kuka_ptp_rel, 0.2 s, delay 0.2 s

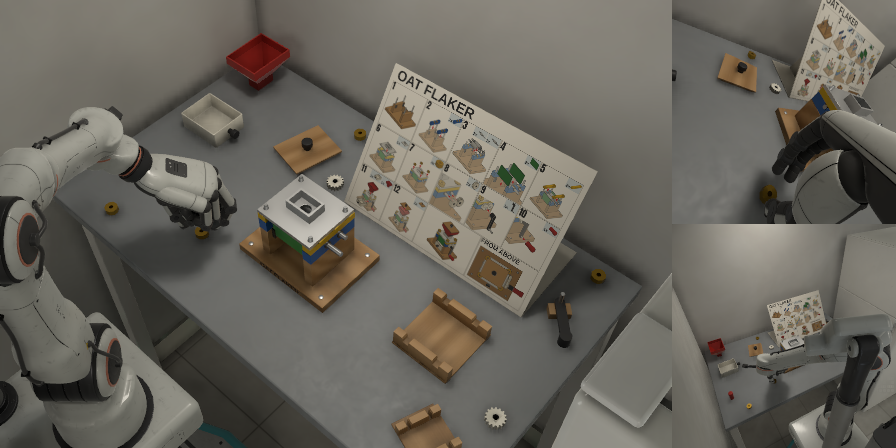R joints -41 -12 136 -63 69 88, 420 145 903, 0 0 -100, 76 -65 0, 34, tips 22 39 176, 33 94 178, 9 94 178, -14 57 94, -30 55 85. Torso joints 418. Base. Camera -110 -724 2101, 45 43 -78, 67 -74 -2

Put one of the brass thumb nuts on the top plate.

PTP_REL {A1 0.05, A2 1.20, A3 0.64, A4 -0.20, A5 -1.68, A6 1.81}
GRIP(33.7)
